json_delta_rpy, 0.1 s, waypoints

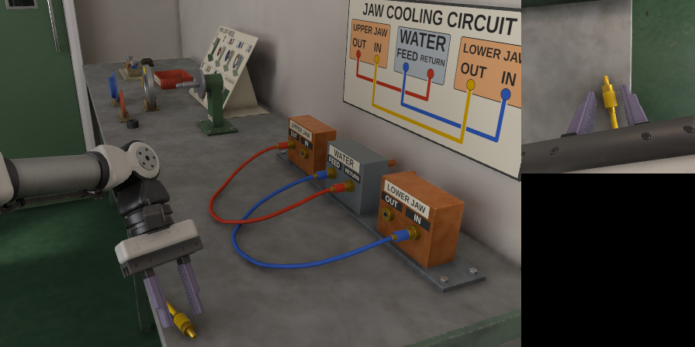R 654 -204 887, 28 -53 -80, -89 -46 0, 36. Base. Camera 693 -759 1334, 12 91 -39, 99 -14 -1

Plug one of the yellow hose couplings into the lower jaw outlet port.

{"arm": {"position": {"x": 0.1, "y": -0.1, "z": -12.5}, "rotation": {"roll": 0.0, "pitch": -0.1, "yaw": 0.5}}, "base": {"forward": 0.5, "left": -0.1, "turn_left": 0.0}}
